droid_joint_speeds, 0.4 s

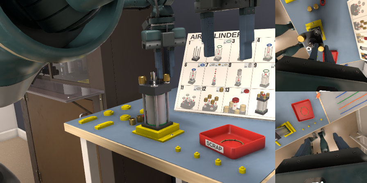R joints 126 62 -112 124 -71 89 -108, 361 -247 251, 1 0 -100, -23 -97 0, 78. L joints 97 14 -96 85 -83 87 -48, 473 8 174, 1 1 -100, 87 -49 0, 20. Torso joints 412. Base. Camera -113 -530 310, 65 73 -22, 73 -68 -8

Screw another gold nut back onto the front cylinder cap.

[0.00, 0.00, 0.00, 0.00, 0.00, 0.00, 0.00, 0.29, -0.06, 0.02, 0.08, 0.01, -0.06, 0.05, -2.02, 0.86, 0.000, 0.000, 0.000, 0.000]
